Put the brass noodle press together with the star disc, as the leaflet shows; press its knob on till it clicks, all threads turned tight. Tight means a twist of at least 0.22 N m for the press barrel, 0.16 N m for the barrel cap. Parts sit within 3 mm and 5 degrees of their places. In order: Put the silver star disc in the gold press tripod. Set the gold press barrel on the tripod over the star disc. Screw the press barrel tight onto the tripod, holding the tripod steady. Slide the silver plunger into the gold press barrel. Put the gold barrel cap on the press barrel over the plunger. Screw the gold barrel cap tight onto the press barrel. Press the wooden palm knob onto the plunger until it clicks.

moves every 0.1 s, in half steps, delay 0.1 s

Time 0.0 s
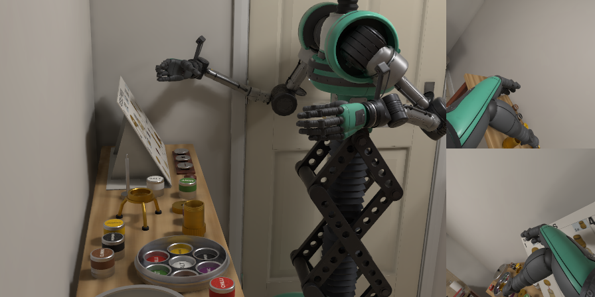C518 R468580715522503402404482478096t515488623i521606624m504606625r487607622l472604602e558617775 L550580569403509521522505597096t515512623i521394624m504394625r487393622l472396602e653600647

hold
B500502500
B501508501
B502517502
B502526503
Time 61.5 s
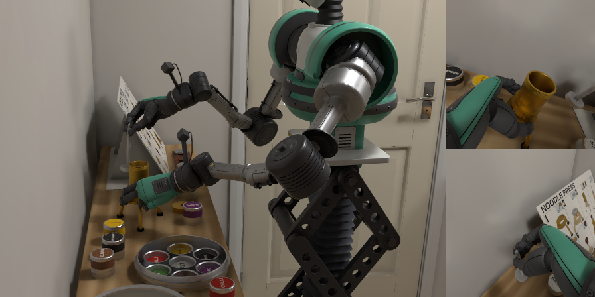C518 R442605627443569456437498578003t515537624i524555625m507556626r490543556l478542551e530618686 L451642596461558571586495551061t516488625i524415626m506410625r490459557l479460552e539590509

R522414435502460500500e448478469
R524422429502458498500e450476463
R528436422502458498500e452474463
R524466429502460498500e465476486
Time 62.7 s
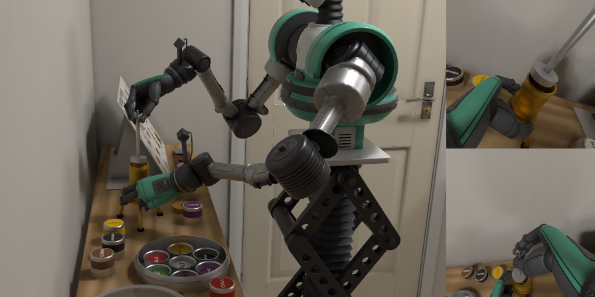C518 R451591602484573434402497521003t515537624i524555625m507556626r490543556l478542551e518612685 L451642596461558571586495551061t516488625i524415626m506410625r490458556l478459551e539590509

R500502504
R498508508
R498512508
R500514502
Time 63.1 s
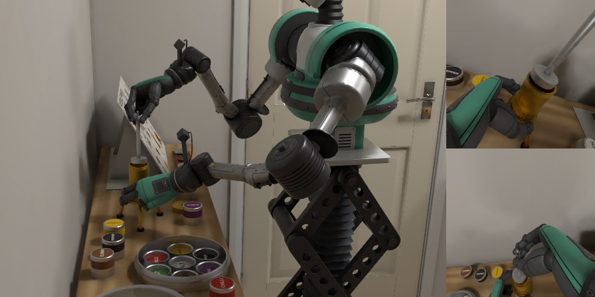C518 R451592602483573434402497521003t515537624i524555625m507556626r490543556l478542551e519613685 L451642596461558571586495551061t516488625i524415626m506410625r490458556l478459551e539590509

R502510494
R503508490
R503508488 Lt499489499r500499499
R503516486
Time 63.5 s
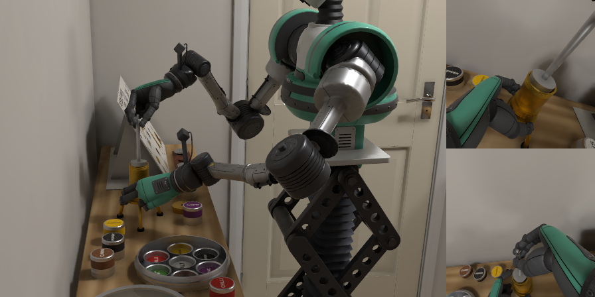C518 R451594602483573433402497521003t515537624i524555625m507556626r490543556l478542551e520613686 L451642596461558571586495551061t516488625i524415626m506410625r490458556l478459551e539590509

R503530490
R502546496
R500562500
R502572500
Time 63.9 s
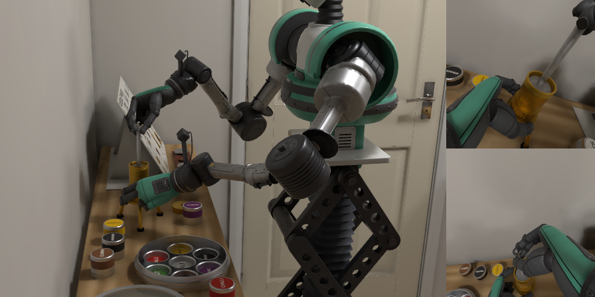C518 R452599600483573434402497521003t516537624i524555625m507555625r490543556l478542551e523615686 L451642596461558571586495551061t515488625i524415626m506410626r490457556l478459551e539590509

R502570500e531510520
R502560500
R500542500
R500530500t500509497i499496498m499495498
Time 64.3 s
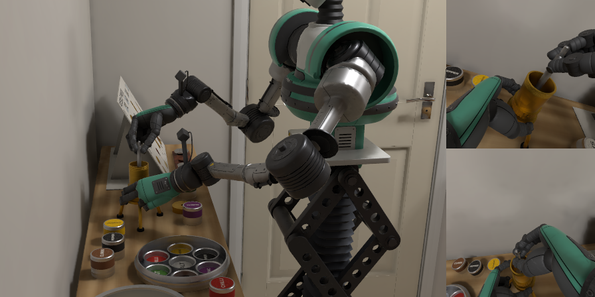C518 R452612600483573433402497521003t516537624i524555625m507555625r490543556l478542551e529617689 L451642596461558571586495551061t515488625i524415626m506410626r490457556l478459551e539590509

R500518500t500503499i500499499m500498499
Rt500499500i500501500m500501500
Rt499498500
Rt500498500i499501500m500502500
